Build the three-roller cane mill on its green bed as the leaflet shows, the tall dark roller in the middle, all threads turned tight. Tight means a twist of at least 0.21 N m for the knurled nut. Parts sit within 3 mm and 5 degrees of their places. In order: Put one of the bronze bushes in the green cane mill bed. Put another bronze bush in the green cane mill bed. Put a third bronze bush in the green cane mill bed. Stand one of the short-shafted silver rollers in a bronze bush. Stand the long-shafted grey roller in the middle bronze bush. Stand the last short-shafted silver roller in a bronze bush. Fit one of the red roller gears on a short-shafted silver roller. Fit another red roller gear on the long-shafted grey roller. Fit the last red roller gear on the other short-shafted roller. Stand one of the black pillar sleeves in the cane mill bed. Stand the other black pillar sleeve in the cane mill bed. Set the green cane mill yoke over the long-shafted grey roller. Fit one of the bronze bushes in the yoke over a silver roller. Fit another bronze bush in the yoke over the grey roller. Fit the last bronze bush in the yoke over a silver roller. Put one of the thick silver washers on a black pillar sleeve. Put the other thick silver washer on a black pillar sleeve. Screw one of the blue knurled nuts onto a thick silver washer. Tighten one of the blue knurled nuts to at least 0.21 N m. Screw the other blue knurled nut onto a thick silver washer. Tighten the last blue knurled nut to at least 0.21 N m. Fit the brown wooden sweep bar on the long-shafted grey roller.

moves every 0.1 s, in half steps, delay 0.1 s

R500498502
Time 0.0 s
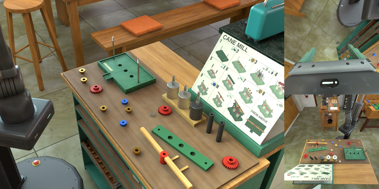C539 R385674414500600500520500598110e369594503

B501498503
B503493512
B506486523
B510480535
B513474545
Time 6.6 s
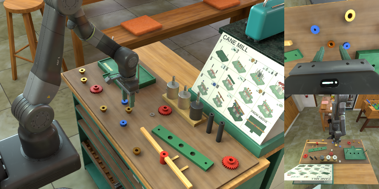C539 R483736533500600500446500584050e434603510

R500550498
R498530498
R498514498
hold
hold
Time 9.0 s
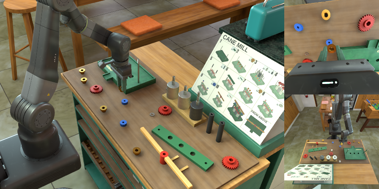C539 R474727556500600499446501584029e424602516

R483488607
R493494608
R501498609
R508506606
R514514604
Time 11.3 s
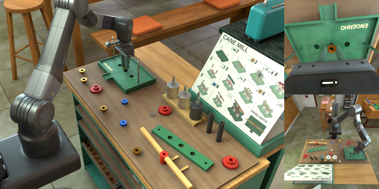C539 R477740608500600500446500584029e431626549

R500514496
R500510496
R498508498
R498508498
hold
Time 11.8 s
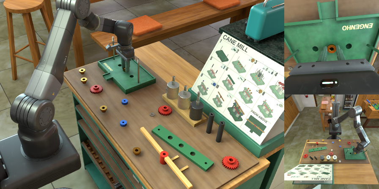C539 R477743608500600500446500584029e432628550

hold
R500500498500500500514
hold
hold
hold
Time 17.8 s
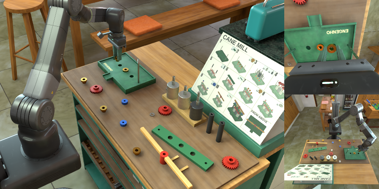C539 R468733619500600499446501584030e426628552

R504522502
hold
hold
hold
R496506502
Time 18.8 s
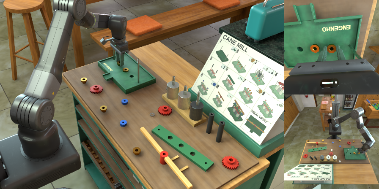C539 R469742621500600500446500584030e427632556

R500510498
R500506498
hold
hold
R498500496500500500513
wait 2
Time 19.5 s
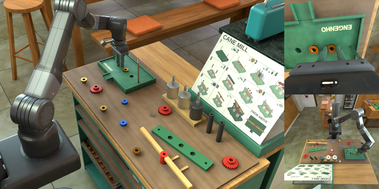C539 R469744621500600500446500584030e427632556

R500500498
hold
hold
hold
R498476498
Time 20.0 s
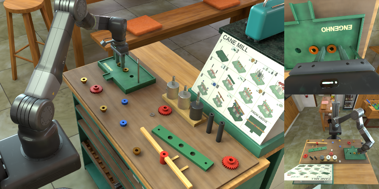C539 R469744621500600500446500584043e427633556

R497454492500500500507
R486444468
R471448440
R453460420
R442474413
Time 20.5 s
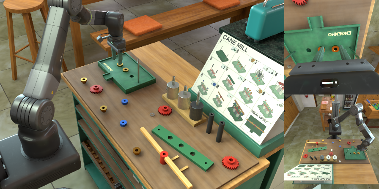C539 R463732610500600500446500584050e423620546

R427484417500500500500
R418488426
R409496437
R403502448
R402508462
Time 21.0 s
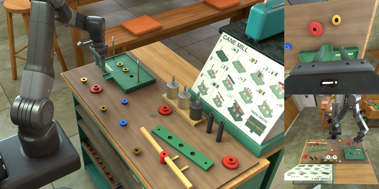C539 R440731592500600500446500584050e410608532

R409514473
R429524484
R455526491
R478518495
hold
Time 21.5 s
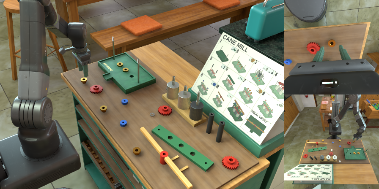C539 R424736588500600500446501584050e403607532

hold
hold
hold
R500526498
R500550498
R500550498
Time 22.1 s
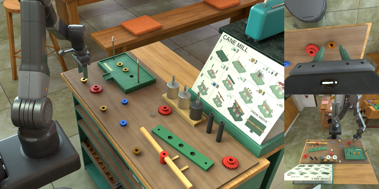C539 R424741588500600500446500584050e403609536

R500530496
R500514496
hold
hold
R500498498502500500460
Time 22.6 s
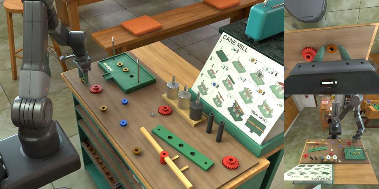C539 R424746588500600500446500584050e404611539

R500498498502500500460
R500498498500500500460
R500498498500500500460
R500498498500500500490
R500498498500500500490
R500498498500500500490
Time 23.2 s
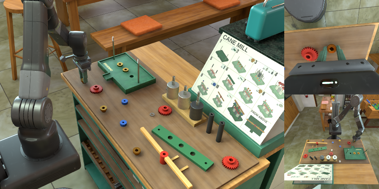C539 R424746588500600500446500584031e404611539

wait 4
R502480498
R506458499
R524440501
R546434503
R571440509
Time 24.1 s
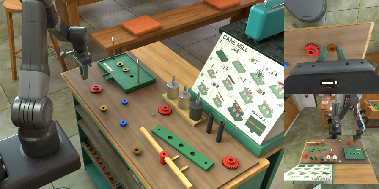C539 R428736589500600500446500584031e406607532

R587452510
R597466512
R602478510
R604488510
R603496512
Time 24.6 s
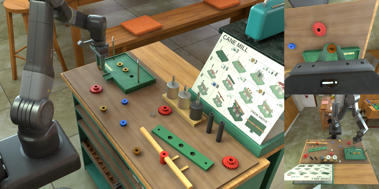C539 R452727592499600500446500584031e417609532

R603506512
R602514510
R592526509
R578536507
R552542504
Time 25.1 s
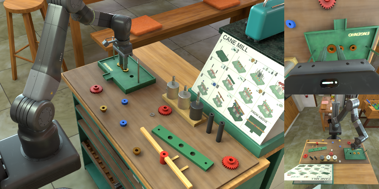C539 R479731595499600500446500584031e432618539

R526538501
R508522499
hold
hold
R501504494
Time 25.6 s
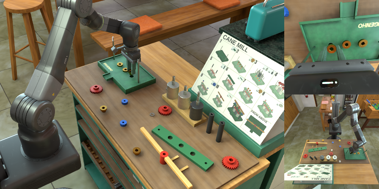C539 R484738596500600500446500584031e435622542

R503512492
R503516494
R500516498
R498514498
R498512498
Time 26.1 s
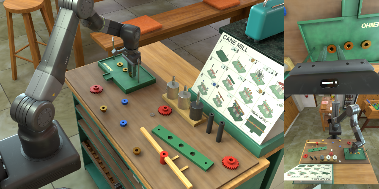C539 R485742596500600500446500584031e436624543

R498510498
R500508498
hold
hold
R498500498500500500512
hold
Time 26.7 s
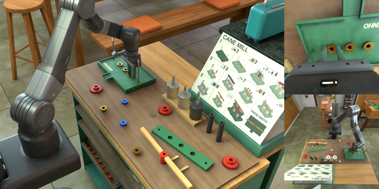C539 R485744596500600500446500584031e437624544

hold
hold
hold
hold
R500476496
R500450496
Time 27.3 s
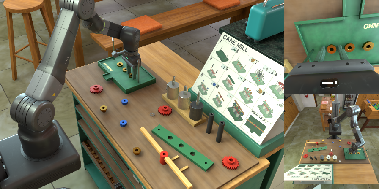C539 R485743595500600500446500584043e436624544

R500424498
R500410498500500500491
R510400501
R526402503
R558422505
